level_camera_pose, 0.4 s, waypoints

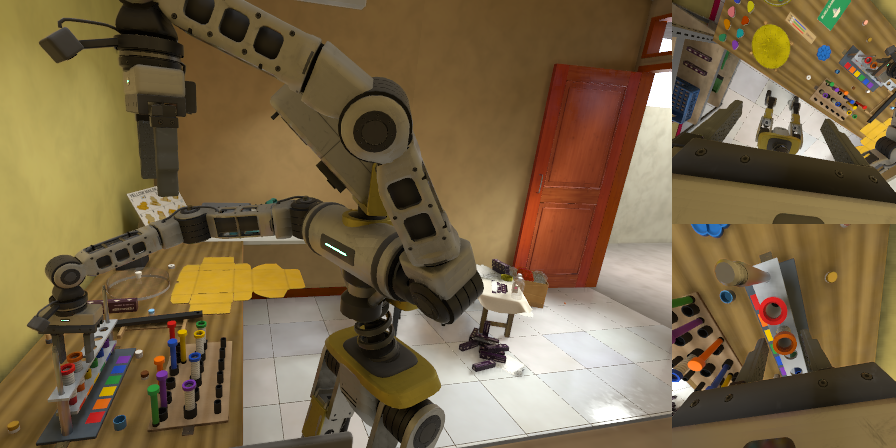R -556 557 738, -2 100 0, -98 -2 -18, 46. L -212 82 454, 0 100 0, -56 0 83, 110. Base. Camera 693, 2 27 96, 100 -7 0
R361639434498600500402498482046 L447520364500600500444500583110 B500500500

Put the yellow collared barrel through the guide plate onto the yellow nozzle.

R362635435498600501401498486046
